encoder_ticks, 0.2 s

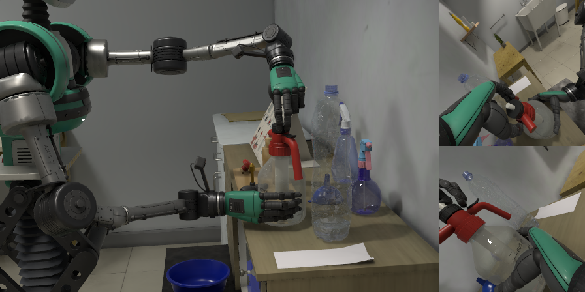R joints 16 19 -48 86 105 52 10, 567 -76 932, 87 49 0, 49 -87 2, 96, tips 16 -15 121, 21 109 122, 4 108 124, -13 107 122, -28 104 103. L joints 89 4 -75 45 106 -75 -54, 573 -73 1098, 1 -1 -100, 1 100 -1, 54, tips 15 -12 124, 24 -82 125, 7 -81 125, -10 -40 64, -22 -39 58. Torso joints 340. Base. Camera 363 -1371 1331, 5 98 -21, 100 -6 -5
2227,2262,1498,3027,3247,2636,2162,96,16,-15,121,21,109,122,4,108,124,-13,107,122,-28,104,103,3060,2099,1200,2559,3254,1200,1436,54,15,-12,124,24,-82,125,7,-81,125,-10,-40,64,-22,-39,58,340,0,0,2048

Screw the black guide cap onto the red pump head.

2225,2262,1499,3029,3250,2636,2163,93,15,-5,123,21,100,125,4,105,124,-14,101,124,-28,101,104,3073,2197,1134,2756,3179,1338,1752,54,15,-12,124,24,-82,125,7,-81,125,-10,-40,66,-21,-39,58,339,0,0,2048
